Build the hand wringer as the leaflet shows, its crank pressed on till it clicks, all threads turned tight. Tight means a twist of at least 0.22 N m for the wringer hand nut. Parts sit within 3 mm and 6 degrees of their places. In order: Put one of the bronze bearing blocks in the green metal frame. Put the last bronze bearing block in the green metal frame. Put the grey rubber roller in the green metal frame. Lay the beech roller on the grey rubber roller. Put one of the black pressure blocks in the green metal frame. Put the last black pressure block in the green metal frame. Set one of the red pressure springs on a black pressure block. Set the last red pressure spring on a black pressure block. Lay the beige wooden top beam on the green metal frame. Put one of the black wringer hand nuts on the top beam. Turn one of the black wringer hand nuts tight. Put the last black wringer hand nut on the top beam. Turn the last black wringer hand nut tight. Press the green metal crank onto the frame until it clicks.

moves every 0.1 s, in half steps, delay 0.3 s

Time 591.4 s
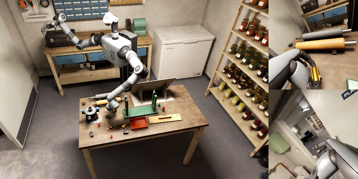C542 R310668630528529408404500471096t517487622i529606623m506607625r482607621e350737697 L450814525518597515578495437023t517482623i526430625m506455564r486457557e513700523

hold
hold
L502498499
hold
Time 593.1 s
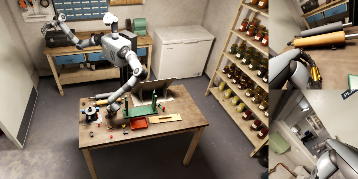C542 R310668630528529408404500471096t517487622i529606623m506607625r482607621e350737697 L450820525515598514578497437023t517482623i526430625m506455564r486457557e511705522

L503506501t503485497i499515496
Lt499500500i500501500
Lt500501500i500499500
Lt500501500i500498500
Lt501501500i500498500
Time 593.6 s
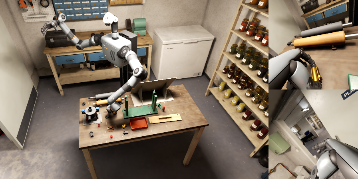C542 R310668630528529408404500471096t517487622i529606623m506607625r482607621e350737697 L450820525515598514578497437023t517483623i526430625m506455564r486457557e511705522

Lt500502500i500498500
Lt501507500i501491500m500501504r500502504
Lt500510500i501484500m500501507r500503506
Lt500507500i501483499m500502507r500502507
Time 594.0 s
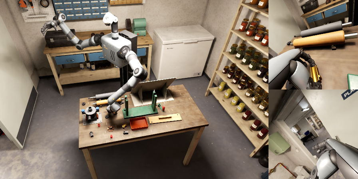C542 R310668630528529408404500471096t517487622i529606623m506607625r482607621e350737697 L451820525515598514578497437027t517485623i526427625m506455564r486457557e511705522

Lt500503500i501487499m500500506r500501505
Li500496499m500499505r500500504
Lt500499500i500503500m500499503
L497486499i499506501r500500502
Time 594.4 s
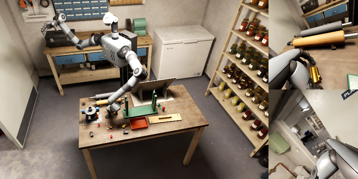C542 R310668630528529408404500471096t517487622i529606623m506607625r482607621e350737697 L451820525515598514578497437042t517493623i527412625m506457571r487460563e511705522

L494460496m500500501
L494440494e518462509
L494436494i500501500e516458509
L494452496
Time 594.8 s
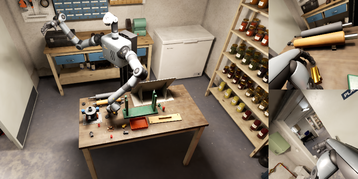C542 R310668630528529408404500471096t517487622i529606623m506607625r482607621e350737697 L450818525515598514578497437041t517493623i527413625m506456574r487460566e511704522

L497476497
hold
hold
hold
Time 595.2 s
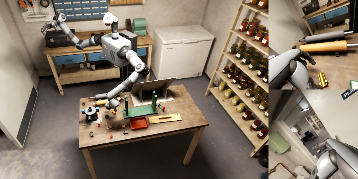C542 R310668630528529408404500471096t517487622i529606623m506607625r482607621e350737697 L449807524515598514578497437040t517492623i527415625m506456575r487460567e515697524

hold
hold
L499502503
hold
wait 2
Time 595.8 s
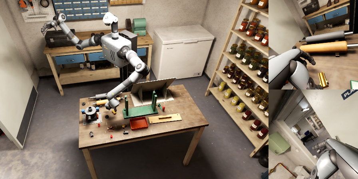C542 R310668630528529408404500471096t517487622i529606623m506607625r482607621e350737697 L449807523515598514578497437040t517492623i527415625m506456575r487460567e515697524

L495456487
L489412474
L486392467
L489394468
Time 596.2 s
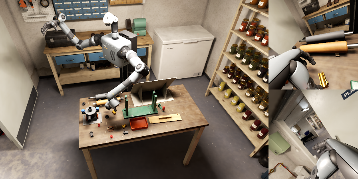C542 R310668630528529408404500471096t517487622i529606623m506607625r482607621e350737697 L449806524515598515578497437040t517492623i527415625m506456575r487460567e515697524

L489396468
L489396468
L489396468
L489396468
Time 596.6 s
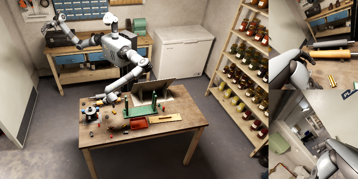C542 R310668630528529408404500471096t517487622i529606623m506607625r482607621e350737697 L446784517515598514578497437040t517492623i527415625m506456575r487460567e520690528

L487396469
L489402470
L493440481
hold
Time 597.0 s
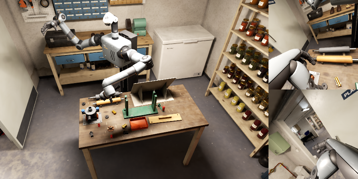C542 R310668630528529408404500471096t517487622i529606623m506607625r482607621e350737697 L444761510515598514578497437040t517492623i527415625m506456575r487460567e523685530

L500500500
hold
hold
B500500505
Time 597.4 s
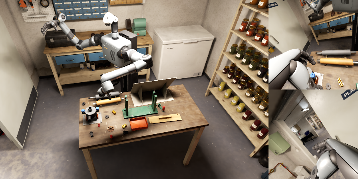C542 R310668630528529408404500471096t517487622i529606623m506607625r482607621e350737697 L443751507515598514578497437040t517492623i527415625m506456575r487460567e522684531

B500500513
B500500525
B500500535
R502498495 L503502497 B500500544
B500500552
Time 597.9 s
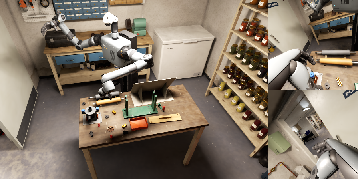C542 R310668627530529409405500469096t517487622i529606623m506607625r482607621e350737696 L445751506515598514579497439040t517492623i527415625m506456575r487460567e524684532

R503500497 L504500501 B500500559
R502500499 B500500565
B500500571
B500500576
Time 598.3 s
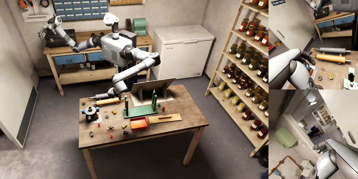C542 R314668606542529414410500456096t517487622i529606623m506607625r482607621e344737681 L465751505513598516587497450040t517492623i527415625m506456575r487460567e537684540

L502500499 B500500580
B500500582
R502500499 B500500583
B500500583
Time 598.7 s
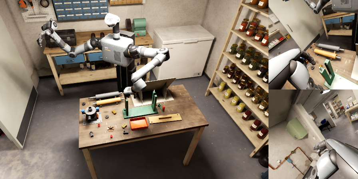C542 R326668575559529425421500438096t517487622i529606623m506607625r482607621e339737656 L495751509509598519595497470040t517492623i527415625m506456575r487460567e557684557

B500500581
B500500579
B500500575
B500500570
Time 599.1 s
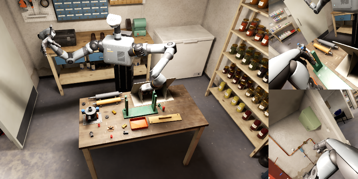C542 R348668543576529441439500421096t517487622i529606623m506607625r482607621e341737625 L527751520504598520600497494040t517492623i527415625m506456575r487460567e576684583

B500500564
B500500557
B500500549
R496500501 L497500499 B500500540
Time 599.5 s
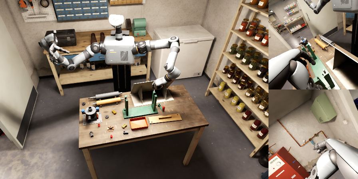C542 R373668520586530459457500410096t517487622i529606623m506607625r482607621e348737598 L553751537499598521599497516040t517492623i527415625m506456575r487460567e587684609

B500500531
R496500501 B500500521
B500500512
R496500501 L497498499
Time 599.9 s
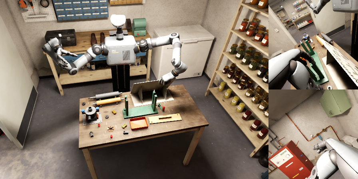C542 R391668509591529472470500404096t517487622i529606623m506607625r482607621e357737581 L567751550496598520596497530040t517492623i527415625m506456575r487460567e591684628

R496500501
hold
hold
hold
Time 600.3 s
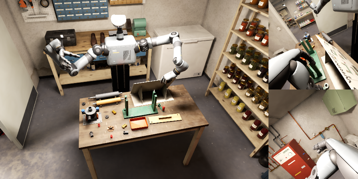C542 R395668507592529475473500404096t517487622i529606623m506607625r482607621e360737577 L570751554496598520595497533040t517492623i527415625m506456575r487460567e592684634

hold
Rm500499500
Rm500488501r501494501
Rm500457489r503467498
Ri500499500m500442465r505439475
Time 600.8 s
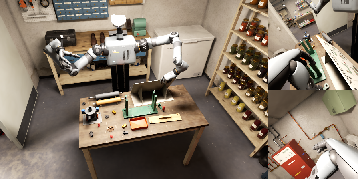C542 R395668507592529475473500404096t517487622i529606623m506607625r482607621e359737577 L570751553496598520595497532040t517492623i527415625m506456575r487460567e592684634

Rm500455456r504445454
Rm500479465r502469451
Rr500491472
Rm500498493r500498491
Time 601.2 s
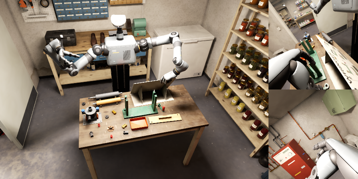C542 R395668507592529475473500404076t517487622i529605624m506555603r486558609e359737577 L570751553496598520595497532040t517492623i527415625m506456575r487460567e592684633

Rm500499495r500500495
R518486492506506504500t500505501i499490501m500500497
R556460472516520516500t500510502i499485502
R587444465524532526500t500510501i499485501
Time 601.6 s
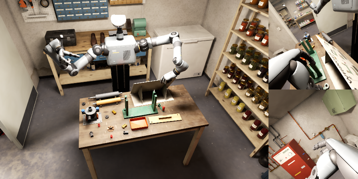C542 R395668507592529475473500404071t517487622i529605624m506544577r487540571e359737577 L570751553496598520595497532040t517492623i527415625m506456575r487460567e592684634

R600448476527536529500t500512500i499487500e479344478
R595460492527538529500t500512500i499489500e499350479 Le500500500
R582476511524536526500t500513500i499488500e514370480
R572490524523534524500t500514500i499489500e531394472
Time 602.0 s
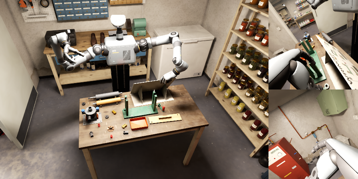C542 R407661501582545466458508410053t517497624i527589625m506544575r487541567e355721574 L570751553496598520595497532040t517492623i527415625m506456575r487460567e592684634

R569522533522532522500t500512500i500495500e531416479
R568558538522528522500t500501500i500497500e524436490
R555590536519522517500t501513498i499484496m500500498r500500498e505454513
R538606529513516512500t500499500i500498500m500500499r500499500e487470530
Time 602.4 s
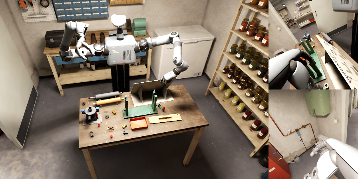C542 R424658504561566457435512425030t517513624i526575625m506544575r487541567e358693568 L570751553496598520595497532040t517492623i527415625m506456575r487460567e592684634

R521616524509510507500t499503500m500500501
R514620521506506504500t499499501m500500501r500500501
R511620519506504504500
R513620519506504504500i500501500
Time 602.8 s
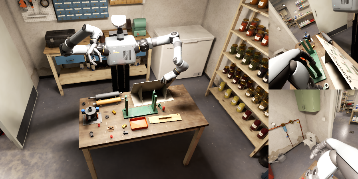C542 R435678511546578457422511438020t517520623i525568624m506544574r487540566e359682570 L570751553496598520595497532040t517492623i527415625m506456575r487460567e592684634

R515620518506504504500
R513618519506504504500
R511618519506506504500
R511618519504506505500
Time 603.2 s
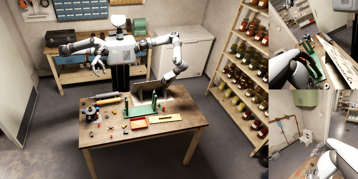C542 R437704516542581458420511442022t517520624i526573625m506544575r487540567e356686574 L570751553496598520595497532040t517492623i527415625m506456575r487460567e592684633

R511618519503504503500
R513618519505504502500
R513618519506506504500
R511618519504506505500
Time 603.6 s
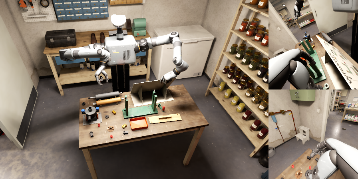C542 R439730520537583459417510445022t517520624i526573625m506544575r487540567e356693571 L570751553496598520595497532040t517492623i527415625m506456575r487460567e592684634

R511618519504506505500
R511618519506506504500
R513618519506506504500e526562478
R513618519503504503500e536546477
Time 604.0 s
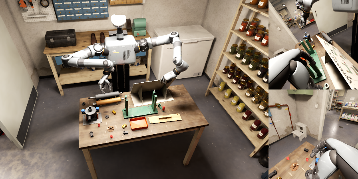C542 R442755524533585460415509449022t517520624i526573625m506544575r487540567e360705565 L570751553496598520595497532040t517492623i527415625m506456575r487460567e592684634

R513618519503504503500e543534472
R511618519504506505500e545536472
R511618519506506504500e554528466
R511616519506506504500e563522463
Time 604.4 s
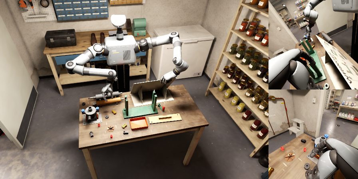C542 R444781528529588462413508452022t517520624i526573625m506544575r487540567e366718560 L570751553496598520595497532040t517492623i527415625m506456575r487460567e592684634

R507576513e548510473
R502530506e519498487
Re503496497
hold
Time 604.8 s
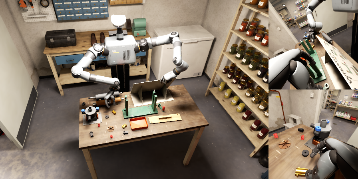C542 R446806533525590463410507456022t517520624i526573625m506544575r487540567e378724553 L570751553496598520595497532040t517492623i527415625m506456575r487460567e592684634

hold
hold
R506522494
R509544490
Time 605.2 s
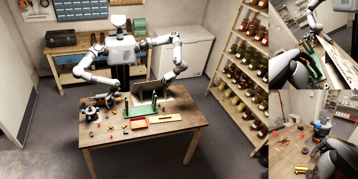C542 R446808533525590463410507456022t517520624i526573625m506544575r487540567e381724551 L570751553496598520595497532040t517492623i527415625m506456575r487460567e592684634

R509548490500498500500
R509540490
R507534491
R506526492e516508497
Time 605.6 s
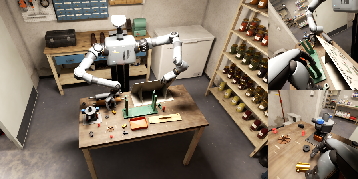C542 R448814532525590463410507456022t517520624i526573625m506544575r487540567e383727551 L570751553496598520595497532040t517492623i527415625m506456575r487460567e592684634

R502516495e513502495
hold
R501500502
hold
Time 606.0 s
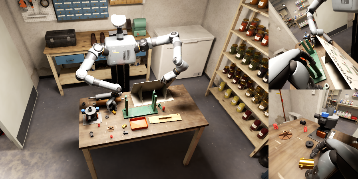C542 R449820530525590464411507456022t517520624i526573625m506544575r487540567e386731551 L570751553496598520595497532040t517492623i527415625m506456575r487460567e592684634

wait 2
Rt500506500i499495500
hold
Rt500506500i499495500
Rt500505500i499495500
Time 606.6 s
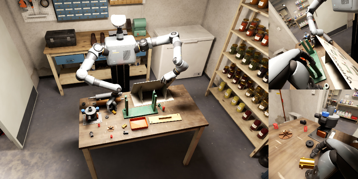C542 R449821530525590464411507456022t517520624i526573625m506544575r487540567e387730551 L570751553496598520595497532040t517492623i527415625m506456575r487460567e592684634

Rt500504500i499495500
Rt500504500i499494500
Rt500505500i499494500
Rt500505500i499494500
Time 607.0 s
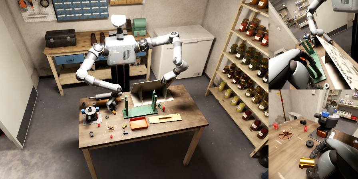C542 R449821530525590464411507456012t517526624i525567625m506544575r487540567e387730551 L570751553496598520595497532040t517492623i527415625m506456575r487460567e592684634

Rt500505498i499494498
R500500500t502515495i499484494m500500497r500500497
Rt503525490i498475488
Rt504528489i498473487m500500497r500500497
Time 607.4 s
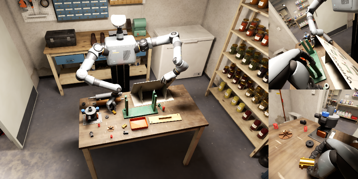C542 R449821530525590464411507456006t517530624i525562626m506544575r487540567e387730551 L570751553496598520595497532040t517492623i527415625m506456575r487460567e592684634

Rt505528489i498473486m500500497r500500497
Rm500500497r500500497
R500492500t508527490m500500497r500500497
R500478500m500500497r500500497
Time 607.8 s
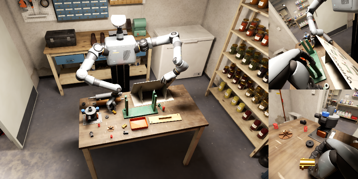C542 R449821530525590464411507456003t514532623i525560625m506544572r487540564e387730551 L570751553496598520595497532040t517492623i527415625m506456575r487460567e592684634

R500458500
R498438501t510527489i498474487m500500497r500501497
R500442500
R500470500m500500497
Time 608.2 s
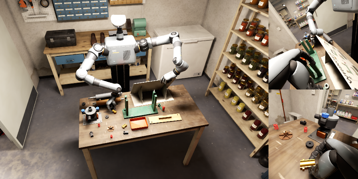C542 R449819530525590464411507456003t512532623i525559624m506544568r487540560e387729551 L570751553496598520595497532040t517492623i527415625m506456575r487460567e592684634

Rr500501499
hold
hold
R499494503 L500496500
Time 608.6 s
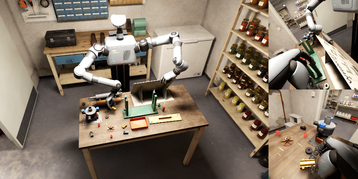C542 R449808530525590464411507456003t513532623i525559624m506544565r487541558e384724550 L570751553496598520595497532040t517492623i527415625m506456575r487460567e592684634

R499482503e500484500 L501484502e500484500
R500468500t511528489i498473487m500501499r500501499e500468500 L501468502e500468500
R500454500e500456500 L498454501e500458500
R501448502e498454501 L498448501e501456502
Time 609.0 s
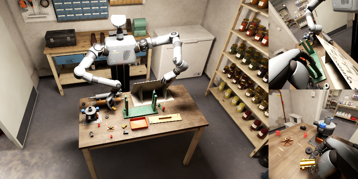C542 R449808530525590464411507456003t513532623i525560624m506544564r487542557e384724550 L570750553496598520595497532040t517492623i527415625m506456575r487460567e592684634

R500448500e498452501 L500448500e501454502
R500452500e500452500 L501452502e500454500
R500454500e500454500 L500456500e500454500
R500456500e500456500 L500458500e500454500
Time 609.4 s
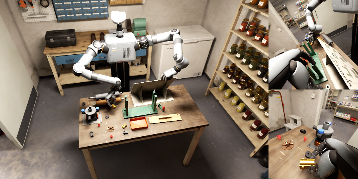C542 R449799530525590464411507456004t516532623i525560625m506545563r486543556e384715550 L570741553496598520595497532040t517492623i527415625m506456575r487460567e592676634

R500462500e502460499 L500462500e499456498
R500476500e504470501 L498474501e499466498
hold
hold
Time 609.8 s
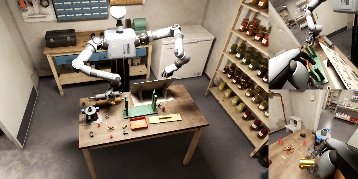C542 R449789530525590464411507456004t516532623i525560625m506545563r486543556e384705550 L570731553496598520595497532040t517492623i527415625m506456575r487460567e592666634

hold
hold
hold
R502468499514510485500 L484452491504492488500
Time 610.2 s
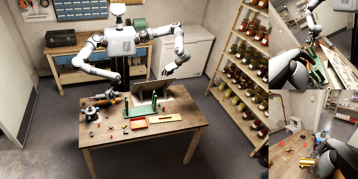C542 R449787530525590464411507456004t516532623i525560625m506545563r486543556e384702550 L570728553496598520595497532040t517492623i527415625m506456575r487460567e592661633

R503440497527522469500 L471408476510482475500
R502426495534526463500 L470402468507468472500
R501428496536526462500 L479424465500456475500
R504428494535526460500 L496450463493450479500
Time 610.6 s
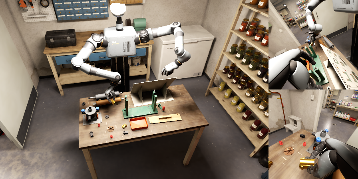C542 R450784530527590466410512459004t516532623i525560625m506545563r486543556e382700550 L569725552498598522594494534040t517492623i527415625m506456575r487460567e592661634

R509428495535526460500 L512472466490448482500
R509428495536524462500 L520488467485448486500
R507430495534524463500 L522496471483448489500
R505434496533526461500 L523498475480450492500
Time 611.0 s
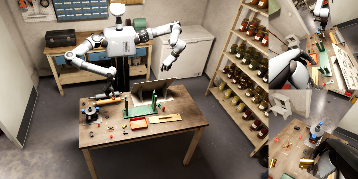C542 R451769529546587482412544484004t516532623i525560625m506545563r486543556e370691556 L565708545510596524577477560040t517492623i527415625m506456575r487460567e591658633

R505436496536528462500 L526498478478450493500
R505440496536528464500 L533498484476450498500
R507446495536528464500 L538500489475450500500
R508454497535530467500 L545502495472450504500
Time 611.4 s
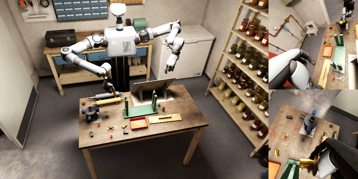C542 R453754528566575491426566514004t517532623i525560625m506545563r486543556e362686563 L570706538510598517546480586040t517492623i527415625m506456575r487460567e591658638

R508458499536530468500 L547502501470452504500
R506462500538530470500 L548500504468454507500
R506468500539530472500 L549500506469454509500
R506472500538532474500 L551500507467456509500e484498550
